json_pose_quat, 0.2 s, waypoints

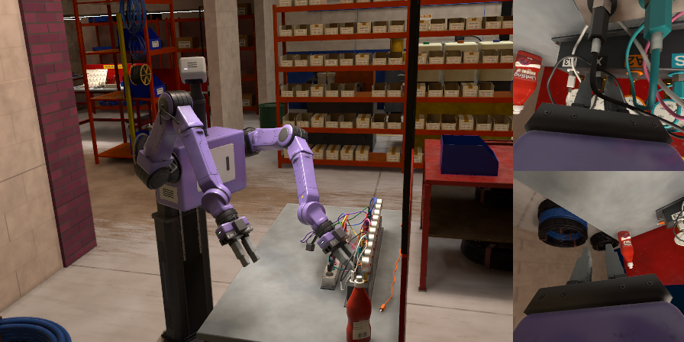R 574 -292 187, 68 -6 -73, 9 100 0, 27. L 720 24 92, 76 1 -65, -1 100 1, 25. Base. Camera 1528 -1254 859, -66 70 -29, 73 68 -5
{"right": {"position": [0.574, -0.292, 0.187], "rotation": [0.367, 0.043, 0.929, -0.015], "gripper": 0.027}, "left": {"position": [0.720, 0.024, 0.092], "rotation": [0.421, -0.002, 0.907, 0.007], "gripper": 0.025}, "base": [0.000, 0.000, 0.000]}

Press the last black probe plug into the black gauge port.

{"right": {"position": [0.574, -0.291, 0.187]}, "left": {"position": [0.709, 0.024, 0.098], "rotation": [0.411, -0.002, 0.912, 0.007], "gripper": 0.019}}
